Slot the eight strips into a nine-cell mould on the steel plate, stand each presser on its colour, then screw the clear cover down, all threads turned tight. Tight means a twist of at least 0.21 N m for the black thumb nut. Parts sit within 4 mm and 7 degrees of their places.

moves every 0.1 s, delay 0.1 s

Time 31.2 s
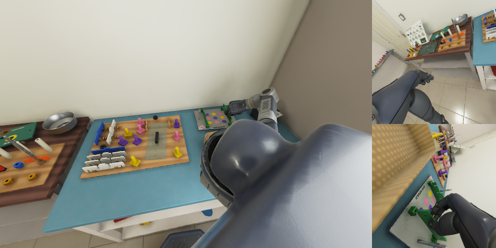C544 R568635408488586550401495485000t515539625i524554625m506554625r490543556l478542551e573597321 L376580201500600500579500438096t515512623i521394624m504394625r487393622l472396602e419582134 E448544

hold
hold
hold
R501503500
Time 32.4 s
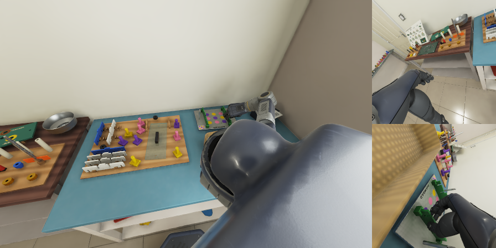C544 R568640408488586550401495485009t515534625i524559626m506559625r490543556l478542551e572598321 L376580201500600500579500438096t515512623i521394624m504394625r487393622l472396602e419582134 E448544

R499484499i500501500r500498506l500499504
R492474498l500499502
R482467496499500500500r500500502l501498504
R468472494r500500502
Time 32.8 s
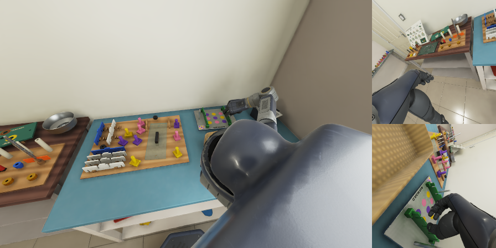C544 R566631408488586550401495485012t515533625i524560625m506560625r490540562l478540555e572598321 L376580201500600500579500438096t515512623i521394624m504394625r487393622l472396602e419582134 E448544

R457481493499499500500r500500502l501499504e495513493
R451490492499499500500r500500502l500500502e493515494
R449495492499500500500r500500502e490516495
R448498491498500500500r500500502
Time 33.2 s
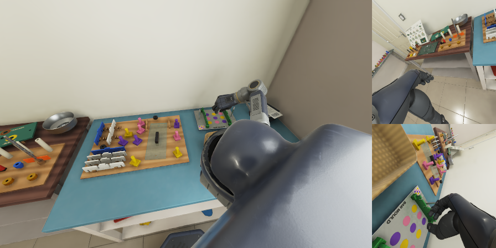C544 R546624405488587548401496484012t515533625i524560625m506560625r490541564l479539559e570603318 L376580201500600500579500438096t515512623i521394624m504394625r487393622l472396602e419582134 E448544

R448499491
R449500491499499501500
R449499492499499501500
R449499492499499500500
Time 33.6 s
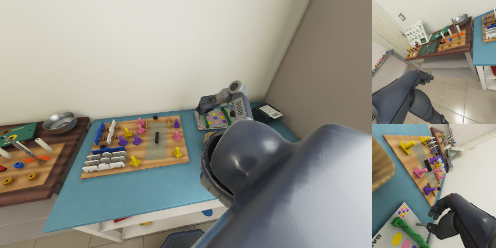C544 R523624402488588546401495484012t515533625i524560625m506560625r490540566l478539559e564609317 L376580201500600500579500438096t515512623i521394624m504394625r487393622l472396602e419582134 E448544

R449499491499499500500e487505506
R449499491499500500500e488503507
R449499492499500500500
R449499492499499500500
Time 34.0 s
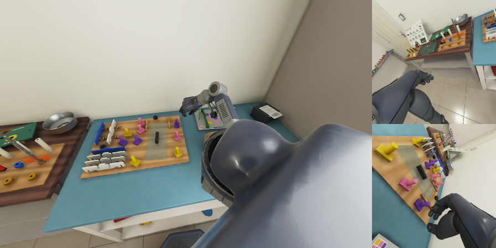C544 R500624398489589545401496483012t515533625i524560625m506560625r490540566l478539559e558612320 L376580201500600500579500438096t515512623i521394624m504394625r487393622l472396602e419582134 E448544

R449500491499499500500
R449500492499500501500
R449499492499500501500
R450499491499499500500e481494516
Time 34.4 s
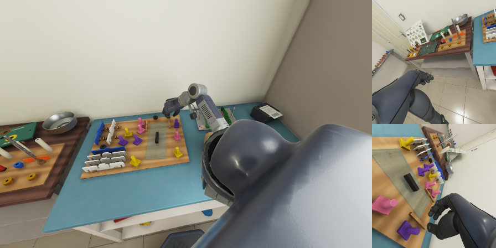C544 R477624395488590543402495483012t515533625i524560625m506560625r490540566l478539559e550612325 L376580201500600500579500438096t515512623i521394624m504394625r487393622l472396602e419582134 E448544

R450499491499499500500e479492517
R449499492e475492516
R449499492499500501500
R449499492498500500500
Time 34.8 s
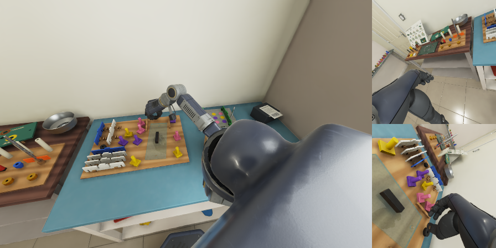C544 R454624391488590541402495482012t515533625i524560625m506560625r490540566l478539559e540609333 L376580201500600500579500438096t515512623i521394624m504394625r487393622l472396602e419582134 E448544

R449499492499499500500
R450499491
R450499491499500501500
R449499492
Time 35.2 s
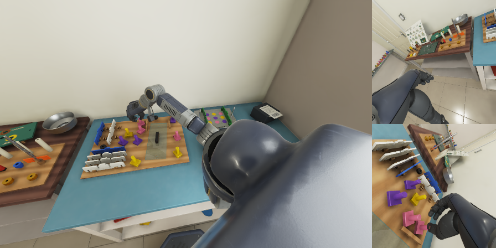C544 R431624388488591539402495481012t515533625i524560625m506560625r490540566l478539559e526605339 L376580201500600500579500438096t515512623i521394624m504394625r487393622l472396602e420582134 E448544

R449499492499499500500
R450500492499499500500e460481505
R451501492e460481501
R455505493499500501500e461485496
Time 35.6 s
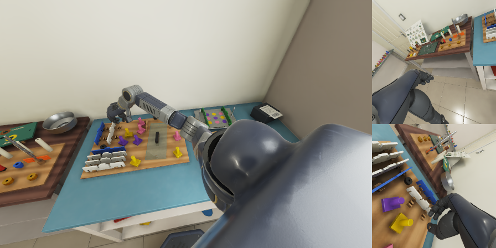C544 R408624384489592537402495481012t515533625i524560625m506560625r490540566l478539559e509597342 L376580201500600500579500438096t515512623i521394624m504394625r487393622l472396602e420582134 E448544

R461509493e464487494
R475512496e476493494
R489512499e487499495
R497507500
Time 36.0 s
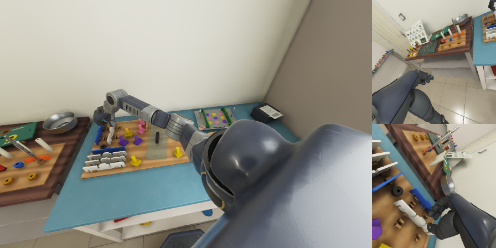C544 R394628382488593536402495481012t515533625i524560625m506561625r490540566l478539559e495592340 L376580201501600500579500438096t515512623i521394624m504394625r487393622l472396602e420582134 E448544

R501502500
hold
hold
hold
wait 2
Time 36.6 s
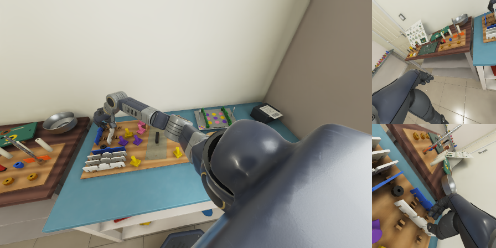C544 R393630382488593536402494481012t515533625i524560625m506561625r490540566l478539559e494593339 L376580201501600500579500438096t515512623i521394624m504394625r487393622l472396602e420582134 E448544

R502499500
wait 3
R501506500
R500512500500499499500
R500513500
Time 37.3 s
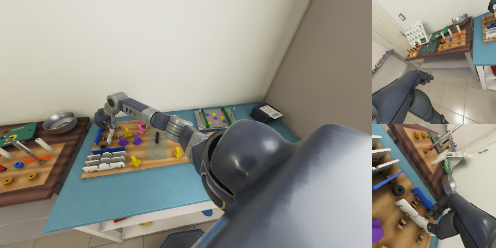C544 R393632382488593536402495481012t515533625i524560625m506561625r490540566l478539559e494593339 L376580201501600500579500438096t515512623i521394624m504394625r487393622l472396602e420582134 E448544

R500511500t500506500i500495500m500496500
R501510500m500495500
R502508499t500506500i499494500m500495500
R502505499t500506500i499494500m500495500
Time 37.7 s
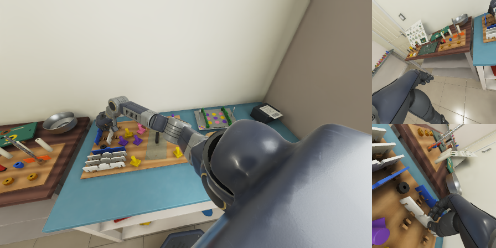C544 R393637382488593536402495480005t515537625i524557626m506557626r490540566l478539559e493594337 L376580201501600500579500438096t515512623i521394624m504394625r487393622l472396602e420582134 E448544

Rt500501500i500499500m500495500
Rt501507498i499497499m500498499
Rt502514495i499494497m500496497r500500498l501501498
R501499500t503520492i498491496m500494495r500500497
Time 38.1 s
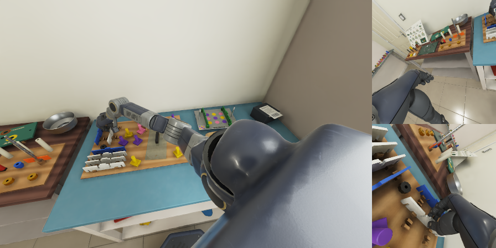C544 R393638382488593536402495480002t514537625i524554626m506554626r490540566l478539559e493595337 L376580201500600500579500438096t515512623i521394624m504394625r487393622l472396602e420582134 E448544

R501494500m499492495r500500497l501500497
R501486500t502518493m499492496r500500497l500500498
R501475500r500500497l500500498
R502466500500501500500r500500497l500500498
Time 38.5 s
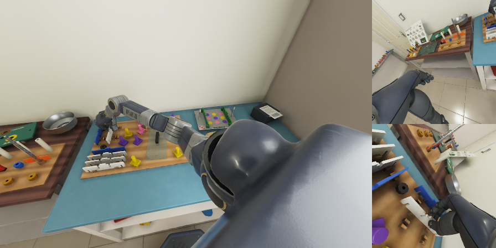C544 R393634382488593536402495480000t515540624i524554626m506555625r490540562l479540556e493594337 L376580201501600500579500438096t515512623i521394624m504394625r487393622l472396602e420582134 E448544

R506459501500505500500
R512454502500509500500r500501497l501501498
R524459506500512500500e518489513
R536468509500514500500r500501497l500501498
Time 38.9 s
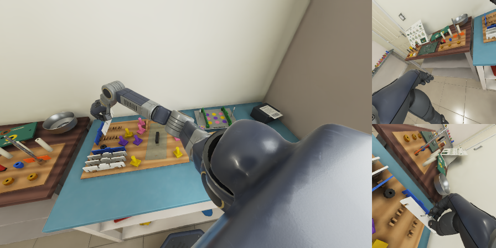C544 R397616383492593537401495490000t515540624i524554626m506555625r490541559l479540554e495589341 L376580201501600500579500438096t515512623i521394624m504394625r487393622l472396602e420582134 E448544

R545480511499514500500
R548490512499513500500
R550496513500514500500r499501499l500501499
R550499512500514500500
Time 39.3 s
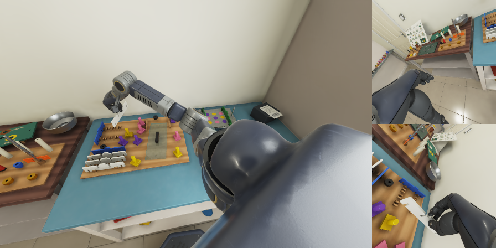C544 R416608388499593537401495511000t515540624i524554626m506555625r490541557l478541552e508590345 L376579201501600500579500438096t515512623i521394624m504394625r487393622l472396602e420582134 E448544

R550500512500513500500
R550500512500513499500e531508497
R550500512500514499500e530507496
R550500513500514500500e528508495
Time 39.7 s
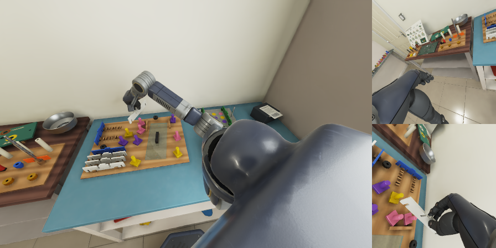C544 R439608394507593537405495531000t515540624i524554626m506555625r490542556l478542551e523596344 L376580201501600500579500438096t515512623i521394624m504394625r487393622l472396602e420582134 E448544

R550500513499514500500
R550499512499514500500
R550499512500514499500
R550499513500513499500
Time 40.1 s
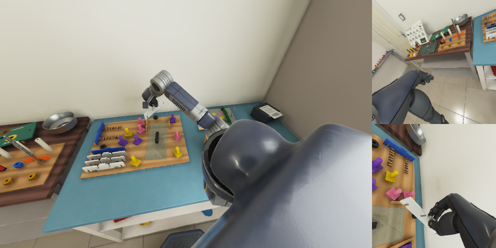C544 R458608399513593535413495549000t515540624i524554626m506555625r490542556l478542551e535600341 L376579201501600500579500438096t515512623i521394624m504394625r487393622l472396602e420582134 E448544

R549500513500513500500
R549500513500514500500e521503491
R550500512500514499500e521501491
R550499512500514499500e519502491
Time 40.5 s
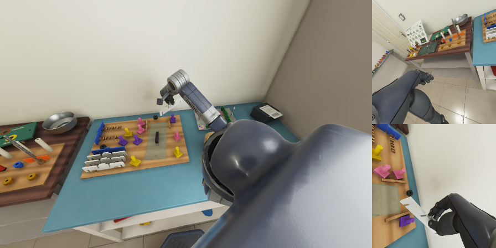C544 R483609405522593530427495568000t515540624i524554626m506555625r490542556l478542551e545602336 L376580201501600500579500438096t515512623i521394624m504394625r487393622l472396602e419582134 E448544

R550499512500513500500e516502491
R550499513500513500500e515501491
R550499513500514500500e514500492
R550500512500514500500e513500493
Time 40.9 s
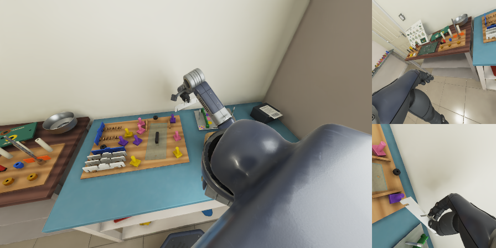C544 R505609411527593525442495581000t515540624i524554626m506555625r490542556l478542551e553604332 L376580201500600500579500438096t515512623i521394624m504394625r487393622l472396602e419582134 E448544

R550499513500514499500e513499494
R550499513500514499500e512497495
R550501513500514500500e511498494
R549505512501513500500e509499494
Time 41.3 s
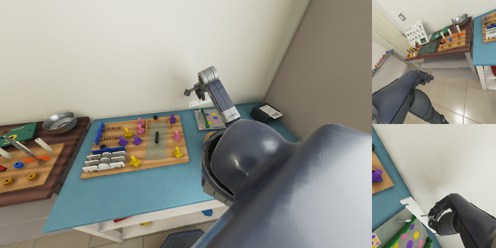C544 R528609416532593518461495592000t515540624i524554626m506555625r490542556l478542551e558603329 L376580201500600500579500438096t515512623i521394624m504394625r487393622l472396602e419582134 E448544

R545515511501513500500e507503493
R539524510500513500500
R527529507500511499500
R514529503501508499500
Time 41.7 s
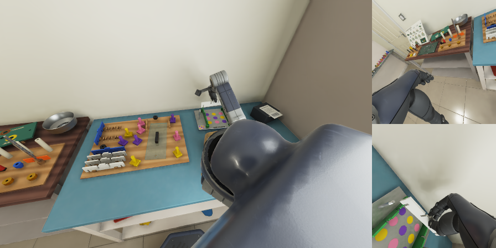C544 R546616421535593512480495598000t515540624i524554626m506555625r490542556l478542551e561604326 L376579201500600500579500438096t515512623i521394624m504394625r487393622l472396602e419582134 E448544

R505524501501505500500
R502515500
R500507499500500500500
hold
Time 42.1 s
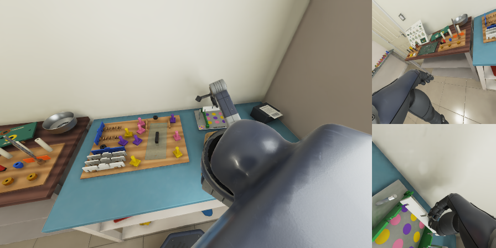C544 R549626422536593510486495599000t515540624i524554626m506555625r490542556l478542551e560608323 L376579201500600500579500438096t515512623i521394624m504394625r487393622l472396602e419582134 E448544

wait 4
R500499499
hold
R500499499
hold
Rt503517494i497490496r500501499
hold
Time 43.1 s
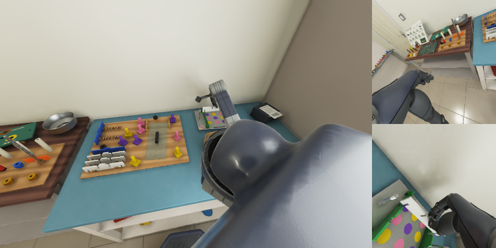C544 R548626421536593510486495599000t515540624i524554626m506555625r490542556l478542551e559608323 L376579201500600500579500438096t515512623i521394624m504394625r487393622l472396602e419582134 E448544

R501501498501502500500
R502504498502503500500
R502505498502502500500
R501505499
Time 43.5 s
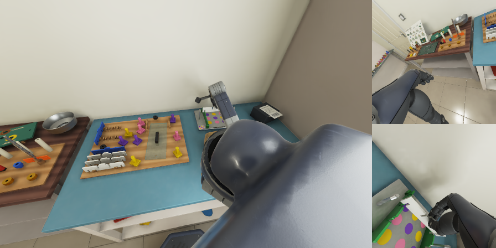C544 R548627421536593510488494599000t515540625i523555626m506555625r490543556l478542551e559609322 L376579201500600500579500438096t515512623i521394624m504394625r487393622l472396602e419582134 E448544

R500507499
R500508499
R501509499
R501508499
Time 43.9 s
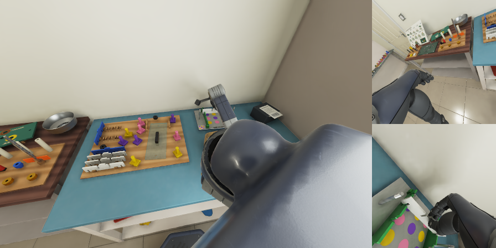C544 R549631421537592511489493599000t515540625i523555626m506555625r490543556l478542551e558611321 L376579201500600500579500438096t515512623i521394624m504394625r487393622l472396602e419582134 E448544

R500507499
R500506499
hold
hold
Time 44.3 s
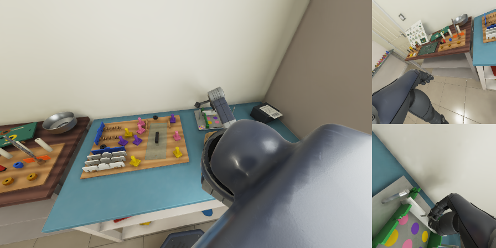C544 R548634421537592511489493599000t515540625i523555626m506555625r490543556l478542551e558613320 L376579201500600500579500438096t515512623i521394624m504394625r487393622l472396602e419582134 E448544

hold
R501503500
R501506500t502513495i499492497m500494497
R500507499t501504499i500497499m500498499e501500498
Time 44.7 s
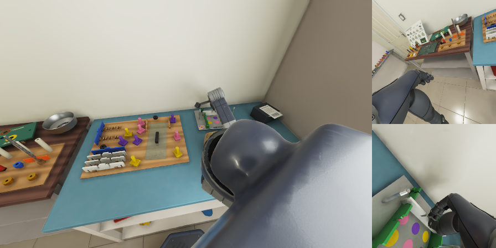C544 R549635421537592511489493599000t515540625i523555626m506555625r490543556l478542551e558613320 L376580201500600500579500438096t515512623i521394624m504394625r487393622l472396602e419582134 E448544

R500506499t500499500i500501500m500501500
Rt500498500i499502500m500502500
Rt500497500i500503500m500503500
Rt500496500i500504500m500504500
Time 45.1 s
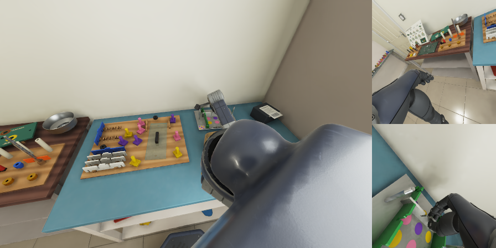C544 R549637421536592511489493599004t514538625i523556626m506557625r490543556l478542551e558613319 L376580201500600500579500438096t515512623i521394624m504394625r487393622l472396602e419582134 E448544

R501498499t500495500i500504500m500504500r500498504l501498503
R501492499t500497500m500502500r500499504l500499503
R500483499r500498507l501498506
R494472496500500501500l500499503
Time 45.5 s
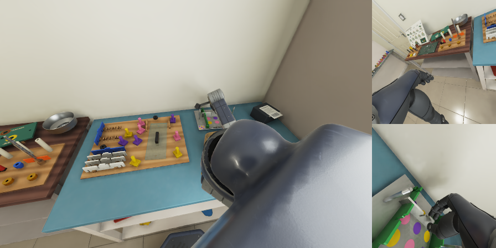C544 R549635421537592511489493599013t514533625i523560626m506561625r490541559l478541554e558613319 L376580201500600500579500438096t515512623i521394624m504394625r487393622l472396602e419582134 E448544

R487464492500500503500r500500504l500500503
R475466485500499504500r500500502l500500502
R463474479500499503500r500500502e496498506
R457485475500499503500e493502504
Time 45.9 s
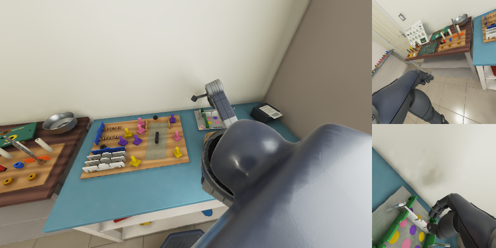C544 R540621416533594512488492599013t514533625i523561626m506561625r490541564l478540558e558610322 L376580201500600500579500438096t515512623i521394624m504394625r487393622l472396602e419582134 E448544

R455493474499499503500r500500501l501500501e489505502
R454498474499500504500r500500501e485507502
R454500474499500504500e484507502
R454500473499499503500e484506503
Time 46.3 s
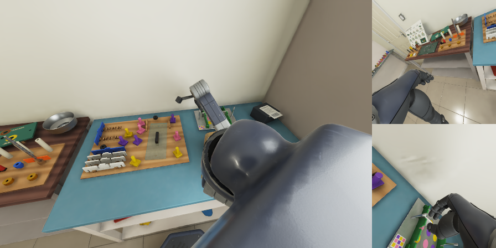C544 R520619405528595512488492599013t514533625i523561626m506561625r490540566l479539559e553612323 L376580201500600500579500438096t515512623i521394624m504394625r487393622l472396602e419582134 E448544

R455500473500499503500e483505505
R455499474500499504500e481504506
R454499474499499504500e479502507
R454500474499499504500e478501508
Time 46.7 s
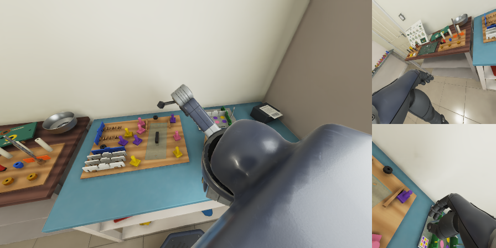C544 R499618394523597512487491599013t514533625i523561626m506561625r490540566l479539559e546615325 L376580201500600500579500438096t515512623i521394624m504394625r487393622l472396602e419582134 E448544

R454500474499499503500e476500508
R455499474500499503500e474499508
R455499474500499504500e473498508
R454500473499499504500e472498508
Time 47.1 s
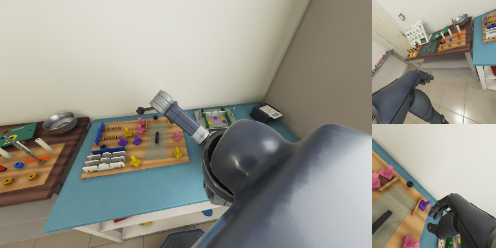C544 R481619384518598512486491599013t514533625i523561626m506561625r490540566l479539559e535615329 L376580201500600500579500438096t515512623i521394624m504394625r487393622l472396602e419582134 E448544

R454500475499499503500e469496507
R455500475500499503500e468495505
R455499474500499504500e468494504
R455499473500499504500e466494503
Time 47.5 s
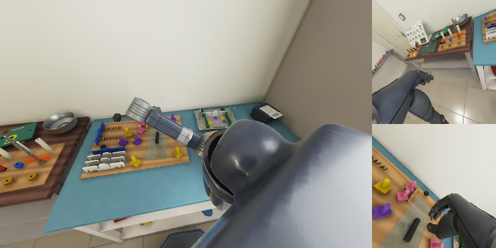C544 R457619371513599511485491598013t514533625i523561626m506561625r490540566l479539559e522613331 L376580201501600500579500438096t515512623i521394624m504394625r487393622l472396602e420582134 E448544

R455500474500499504500e465493501
R455500474499499504500
R454499474499499504500
R454499474500499504500
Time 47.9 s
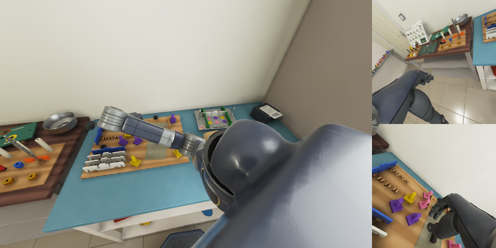C544 R439619361508599511484490598013t514533625i523561626m506561625r490540566l479539559e507610332 L376580201501600500579500438096t515512623i521394624m504394625r487393622l472396602e420582134 E448544

R455500474500499504500
R456503474500499504500e467489491
R457507475500499504500
R463514479500499503500
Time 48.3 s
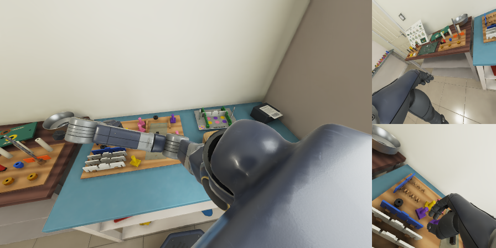C544 R416620348502599511483489598013t514533625i523561626m506561625r490540566l479539559e491606328 L376580201501600500579500438096t515512623i521394624m504394625r487393622l472396602e420582134 E448544

R471521483500499503500
R483521490
R494517496
R500510500499500501500
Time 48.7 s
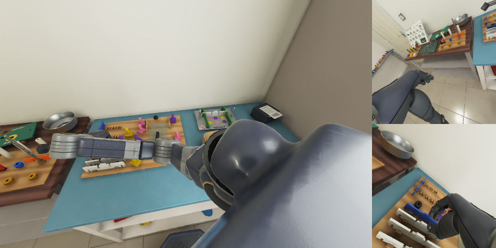C544 R404628342499599511483489598013t514533625i523561626m506561625r490540566l479539559e483606323 L376580201501600500579500438096t515512623i521394624m504394625r487393622l472396602e420582134 E448544

hold
R501499500500500501500
R501499500
R501500500
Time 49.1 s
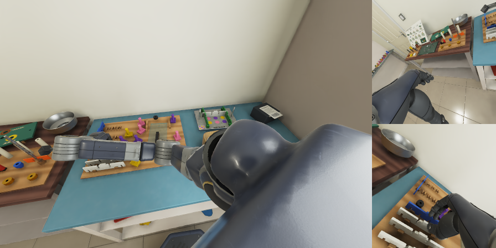C544 R404630341498599511483489598013t514533625i523561626m506561625r490540566l479539559e484607322 L376580201501600500579500438096t515512623i521394624m504394625r487393622l472396602e420582134 E448544

R502505501497500500500
R502509502495500499500
R502510502495500499500
R501510501t501506500i501495500m500496500
